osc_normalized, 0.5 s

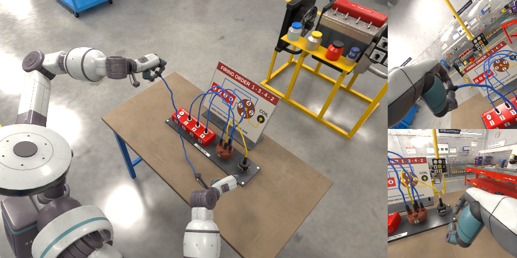R 700 -263 160, 40 44 -81, 85 -51 14, 15, tips 24 33 133, 26 83 136, 9 54 93. L 724 240 488, 42 11 -90, -91 -3 -42, 1, tips 24 -42 133, 27 -71 135, 9 -56 78. Base. Camera 173 -640 1369, 41 46 -79, 75 -66 0

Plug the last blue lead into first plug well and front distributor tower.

[0.000, 0.000, 0.000, 0.000, 0.000, 0.000, 0.74, 0.000, 0.000, 0.000, 0.000, 0.000, 0.000, 0.000, 0.000, 0.000, -0.033, 0.593, -0.457, -0.009, 0.066, 0.001, 1.00, 0.000, 0.000, 0.000, 0.000, 0.000, 0.000, 0.000, 0.000, 0.000, 0.000, 0.000, 0.000]
